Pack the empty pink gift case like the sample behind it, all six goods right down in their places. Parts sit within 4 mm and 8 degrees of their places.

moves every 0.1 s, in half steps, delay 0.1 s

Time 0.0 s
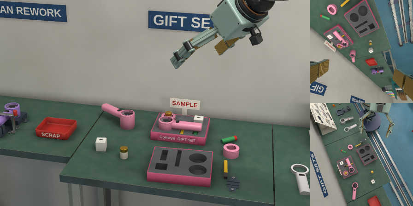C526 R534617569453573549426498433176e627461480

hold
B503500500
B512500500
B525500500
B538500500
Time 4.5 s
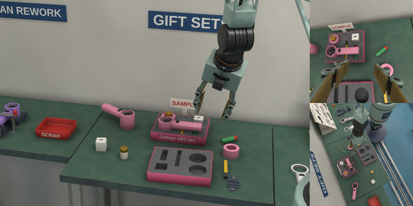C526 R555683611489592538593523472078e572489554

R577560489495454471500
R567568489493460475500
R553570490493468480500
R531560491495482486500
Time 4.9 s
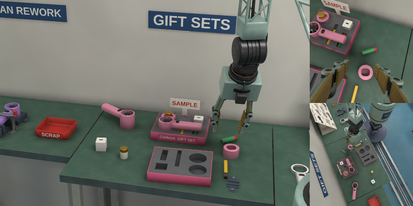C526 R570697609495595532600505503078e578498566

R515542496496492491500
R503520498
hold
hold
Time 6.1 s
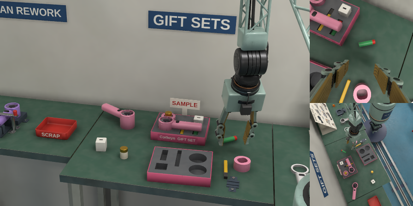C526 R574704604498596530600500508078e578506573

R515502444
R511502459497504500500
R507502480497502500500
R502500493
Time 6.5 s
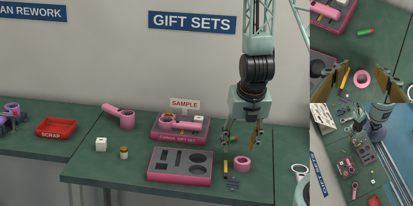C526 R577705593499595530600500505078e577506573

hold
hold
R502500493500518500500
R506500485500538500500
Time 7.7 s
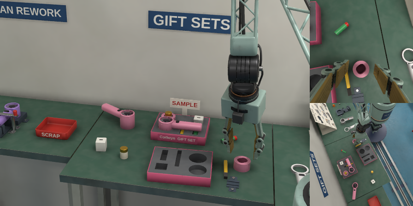C526 R579704586513596526589500454078e566505569

R500504500
R501514502
R501526502500500500490
R500532500
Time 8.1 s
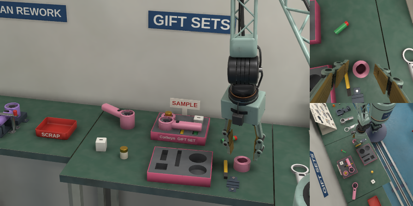C526 R579706586513596525589500454078e566506570

R502530499
R502520499
hold
hold
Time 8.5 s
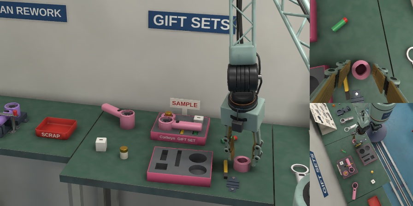C526 R579711586513596525589500454068e564513575

R500498500500500500483
R500500500
hold
R500500500500500500492
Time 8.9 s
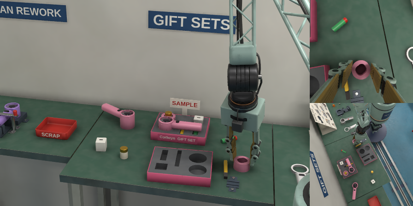C526 R579711586513596526589500454055e564513575

hold
hold
R500500500500500500504
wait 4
R499486498
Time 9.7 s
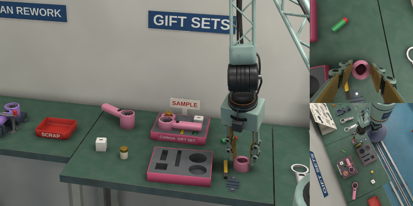C526 R579711586513596526589500454055e564513575

R496470498500502500500
R481452492500508500500
R465444487500516500500
R447448477499520498500
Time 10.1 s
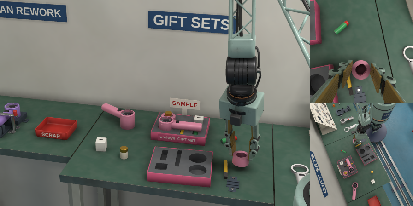C526 R577704585514596525587500450055e564506569

R437460473499522498500
R433472471499522498500
R434478472500522500500
R435482474500520503500
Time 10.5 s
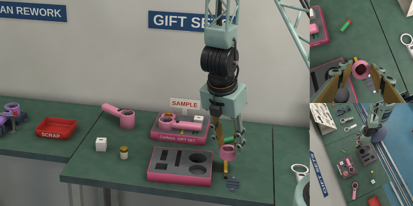C526 R564696580519595523578499437055e553498555

R437484473500520503500
R434488472498520501500
R430494470498522501500
R433508471498522501500
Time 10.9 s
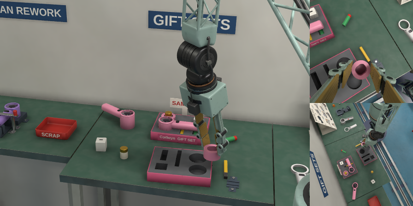C526 R549693574522595520567500426055e543495545

R449526476498518501500
R468538487500510503500
R486538495498504504500
R496524498
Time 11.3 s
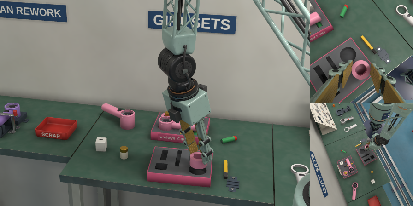C526 R540698570525595517559499419055e531500542

R500512500
hold
hold
hold
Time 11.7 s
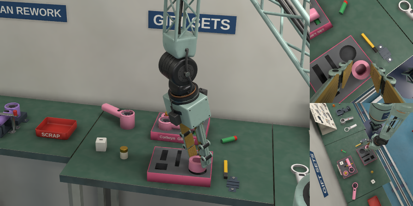C526 R540701570523596516559500419055e530503544

R502504499502500499500
R502508499
R502514499
R502516499
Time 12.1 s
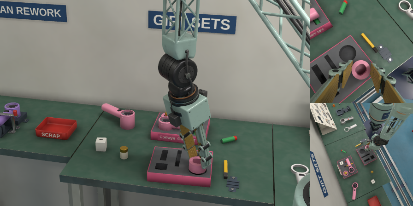C526 R540702570524596517559500419055e530503545

R500518500
R500516500
R500516500
R500514500
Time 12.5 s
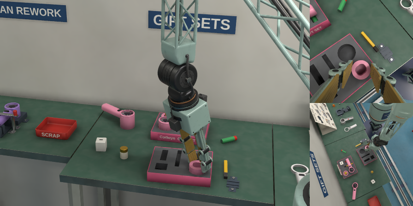C526 R540706570524596517559500419055e527507547

hold
R500502500
hold
hold
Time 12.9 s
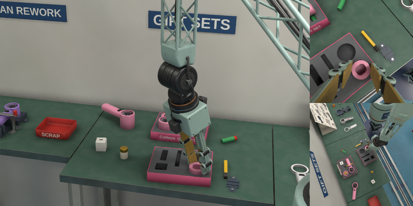C526 R540707570524596517558500419055e527508548

R500500500500500500513
hold
hold
hold
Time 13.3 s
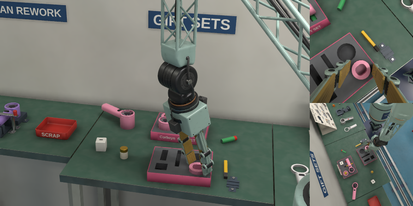C526 R540707570524596517558500419068e527509548

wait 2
R500486500
R504470502500498500500
R516454508498484501500
R530452517498470501488
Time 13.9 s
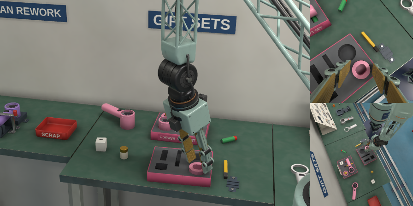C526 R540704570524596517559500419068e528506546

R543466523498462501500
R547482525498462501477
R548494527498464501500
R547498525498466501485
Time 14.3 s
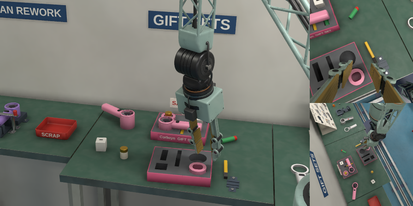C526 R549696575516596521579500439045e544497548

R547506525500466500500
R547512525499464498500
R543520523499464498500
R537532522498462501500
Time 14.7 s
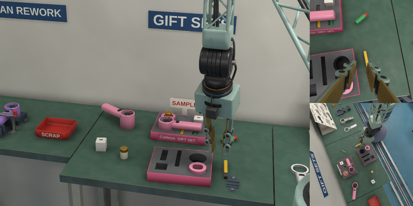C526 R558697579511597523591500459033e552498554

R532542519498462501500
R521542511500472500500
R508536504500482500500
R502520499
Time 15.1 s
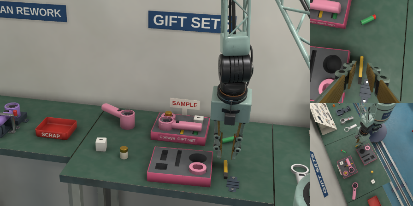C526 R565705583504597524599500483033e560505566

hold
R499500498
hold
hold
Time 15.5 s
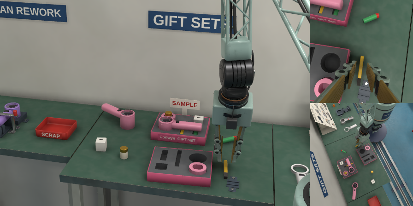C526 R565708583503597524599500487033e560508569

hold
hold
R503500500
hold
hold
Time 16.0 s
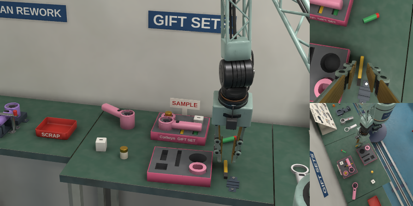C526 R565708583503597524599500486033e560508569

hold
R499512498
R499526498500500500491
R498534501
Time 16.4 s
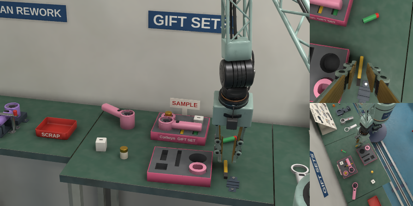C526 R565710583503597524599500486033e559511571

R498530501
R499520498
hold
hold
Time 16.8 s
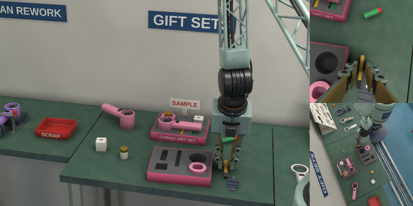C526 R565715583503597524599500486024e557516574

R500498500500500500476
hold
hold
hold
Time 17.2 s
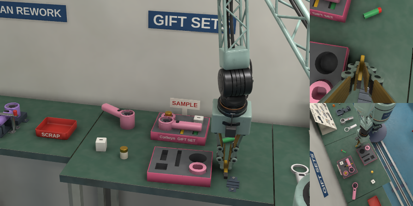C526 R565715583503597524599500486011e557515574

hold
hold
R500484500
R498466501
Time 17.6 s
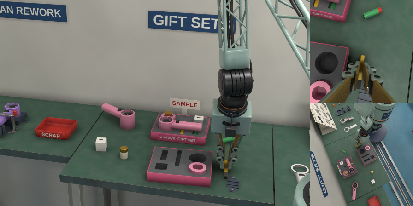C526 R565715583503597524599500486011e557515574

R486442501
R466432505
R440434508
R420448510
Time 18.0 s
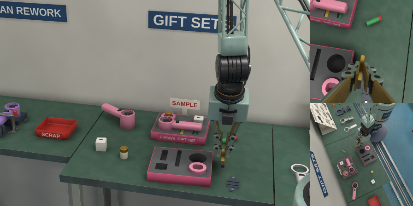C526 R560702584503597524599500486011e558504565

R414466512500502500500
R420480510
R426488511500500503500
R424492512
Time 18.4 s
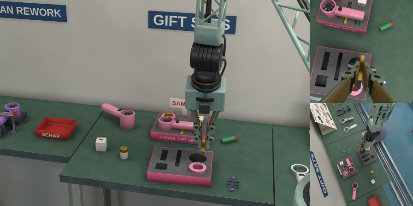C526 R543696586505597524599499485011e550497552

R422498514500500503500
R431516512
R443532511
R463536511500500503500
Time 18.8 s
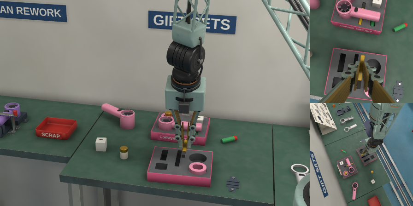C526 R529698588505597523599499485011e541500549

R484532505
R496518505
hold
hold
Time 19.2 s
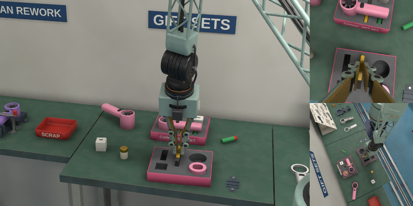C526 R525704589504597523599500485011e535506552

R502500499
hold
hold
R501504502
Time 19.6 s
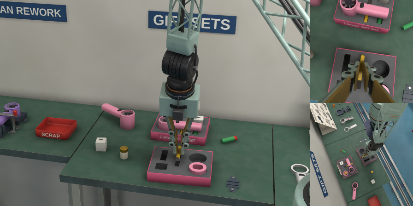C526 R525704589503597523599500485011e536506552

R500510503
R500516503
R500516500
R500510500501500502500
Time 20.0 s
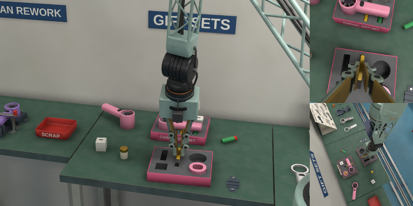C526 R525707589504597523599500485011e535508554

hold
hold
hold
R500500500500500500511
hold
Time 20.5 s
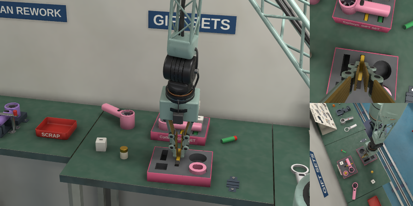C526 R525707589503597523599501485011e534509554

hold
hold
hold
hold
hold
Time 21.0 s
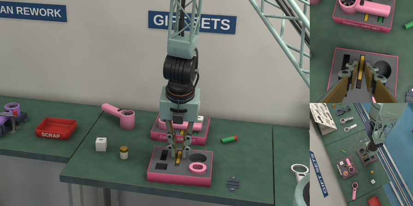C526 R525707589503597523599501485022e534509554

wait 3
R500486500
R497470500503498500500
R484454502505486504500
R468450507506472505504
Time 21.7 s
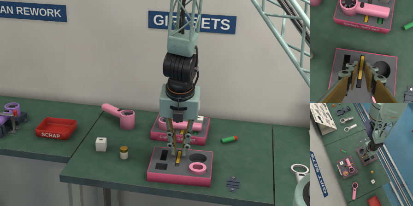C526 R525704589503597524599501486022e535506553

R454458512508460504500
R441470515509454506511
R434482515508452507500
R432486516506452505506
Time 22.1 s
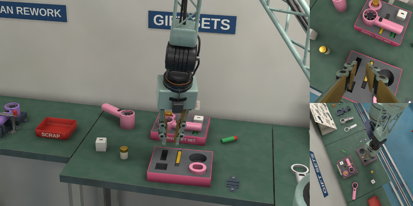C526 R516696591493596529599504512033e538500547

R429488516506452505500
R429492516506452505507
R431492518508452507500
R431494518508454507500
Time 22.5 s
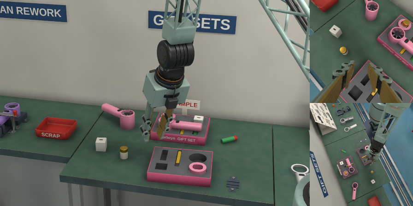C526 R502694595481594528589504546047e537500547

R434500515506454505500
R434508515508452504500
R436518516507452502500
R441532512506454501503
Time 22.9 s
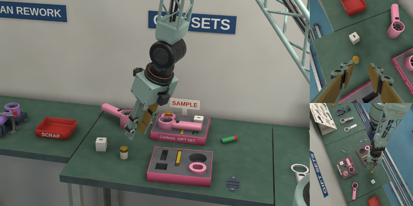C526 R488693599470592525568502573047e535503549

R456538508503464500500
R475538507501478502500
R491526504500490503500
R497514502
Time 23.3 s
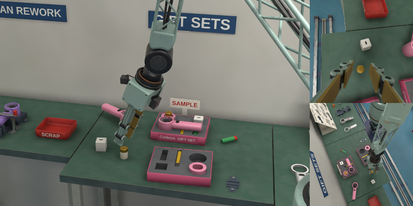C526 R478700601466592519547499588050e531511554

hold
R500500500500500500500
hold
hold
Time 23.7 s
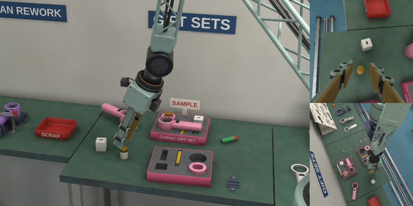C526 R478702601465592518545500589049e531512556

hold
R500514500
R499528498500500500489
R500536500
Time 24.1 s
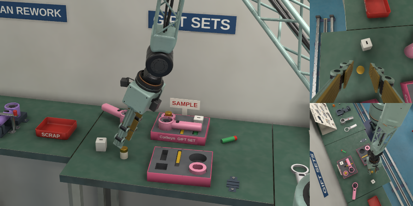C526 R478703601465592518545500589049e531513556

R500530500
R500518500
hold
R500498500
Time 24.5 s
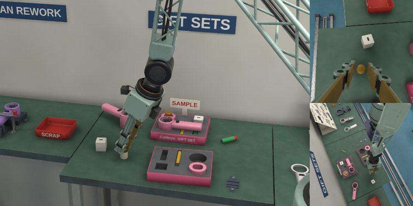C526 R478709601465592518546500589038e528518559

R501498502500500500483
hold
R500500500
hold
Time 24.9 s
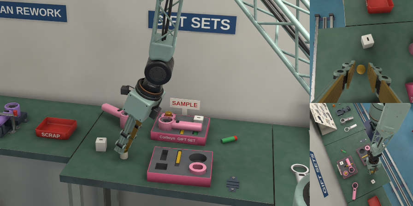C526 R478709601465592518546500589038e528518559

hold
R500500500500500500492
hold
hold
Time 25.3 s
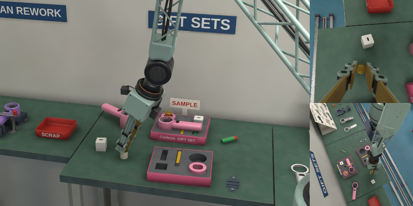C526 R478709601465592518546500589026e528518559

R500484500
R505468496
R523450487500496500500
R546444478500490500500
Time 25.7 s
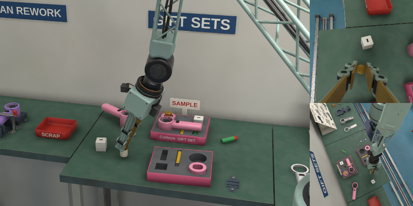C526 R478706601465592518546500589025e530515558

R572446466500488500500
R589460455497486500500
R597474452497484500500
R601482451497482500500
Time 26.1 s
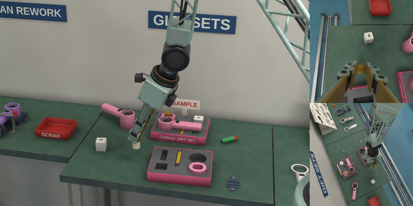C526 R494694593463592516537499593025e545502554

R601484448496484498500
R603484447496484498500
R603482447498484497500
R601484448498482497500
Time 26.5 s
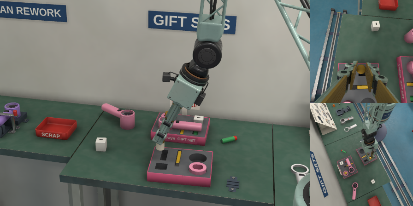C526 R513690584461591512527499596025e556496555

R598490451496484498500
R595502453496484498500
R575520463496488498500
R552538473498492497500
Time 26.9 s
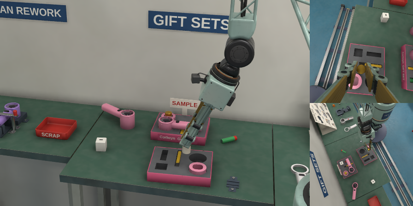C526 R533687574460591508516498599025e571492557

R526544485
R511538494498498497500
R500520497
R500508500
